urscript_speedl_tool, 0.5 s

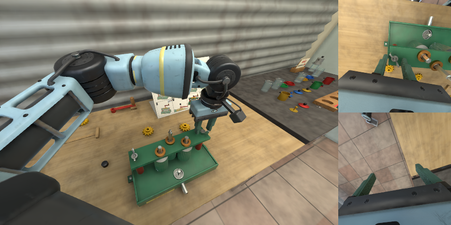R 440 164 158, 0 100 -1, -23 1 97, 110. L 124 316 270, 0 100 0, -96 0 -27, 38. Base. Head 17 41. Camera 472, 0 66 75, 100 0 0

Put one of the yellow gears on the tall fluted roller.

speedl(in_tool([0.000, 0.000, 0.000, 0.00, 0.00, 0.00]), a=5) # right
rq_move(0) # right
speedl(in_tool([-0.061, 0.099, -0.102, 0.00, 0.00, -0.04]), a=5) # left
rq_move(159) # left
set_base([0.000, 0.000, 0.000])
set_head([0.00, 0.00])
